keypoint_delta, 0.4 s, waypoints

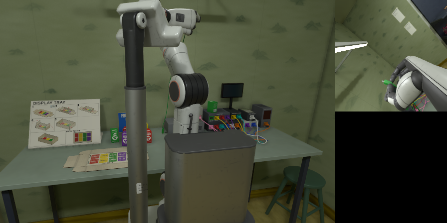R 99 -149 1118, 20 11 97, 98 0 -20, 0, tips 26 51 154, 26 79 157, 9 64 89, -15 61 79, -31 60 72. Base. Camera 1391, 0 27 96, 100 -1 0

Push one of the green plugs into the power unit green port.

R572498521522505496529505488t504524487i505477485m500500500r501500500l501500500 B500500500
